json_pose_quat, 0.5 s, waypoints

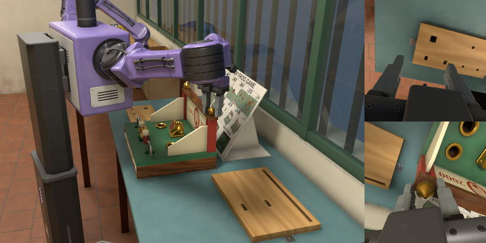R 369 -261 214, 0 0 -100, -34 94 0, 38. L 401 370 171, 0 0 -100, -20 -98 0, 69. Base. Camera -299 -1202 653, 47 80 -38, 86 -50 0
{"right": {"position": [0.369, -0.261, 0.214], "rotation": [0.000, 0.172, -0.985, -0.001], "gripper": 0.038}, "left": {"position": [0.401, 0.370, 0.171], "rotation": [0.001, 0.995, -0.100, 0.001], "gripper": 0.069}, "base": [0.000, 0.000, 0.000]}

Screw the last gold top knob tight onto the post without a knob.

{"right": {"position": [0.370, -0.261, 0.214], "rotation": [0.001, -0.013, -1.000, 0.000], "gripper": 0.024}}
